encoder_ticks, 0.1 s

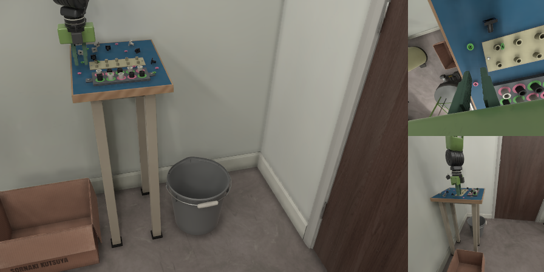R joints -6 61 106 1 14 -39, 835 77 817, 0 0 -100, 70 -71 0, 20. Torso joints 816. Camera -46 -848 1401, 73 37 -58, 47 -88 4
1984,2737,3250,2054,2205,1600,20,816

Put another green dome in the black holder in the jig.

1979,2734,3237,2053,2221,1606,20,816
